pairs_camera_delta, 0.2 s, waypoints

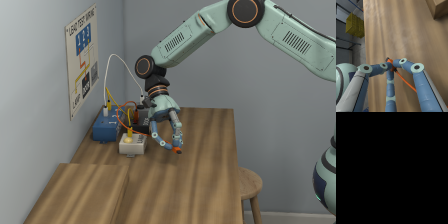R 17 94 1606, 27 89 -35, -46 45 76, 9, tips 0 -9 143, 13 3 145, -15 4 145. Base. Camera 1557, 0 -94 -34

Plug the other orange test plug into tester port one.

position x=-53 y=-57 z=+26 rotation rx=+10.1 ry=-15.2 rz=+17.5 grip=-9 thumb thumb_x=+0 thumb_y=+0 thumb_z=+0 index index_x=-12 index_y=-2 index_z=-6 middle middle_x=+12 middle_y=-3 middle_z=-5 | base forward=+0 left=+0 turn_left=+0.0
